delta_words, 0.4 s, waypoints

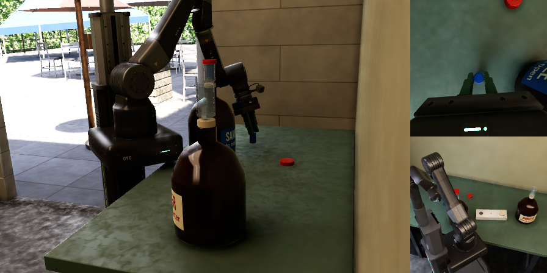R 169 403 1513, 25 95 -20, -63 0 -78, 24. Camera 1204, -1 27 96, 100 4 0

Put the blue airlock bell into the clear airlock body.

R left 11 up 122 near 89 cw 7 close 23
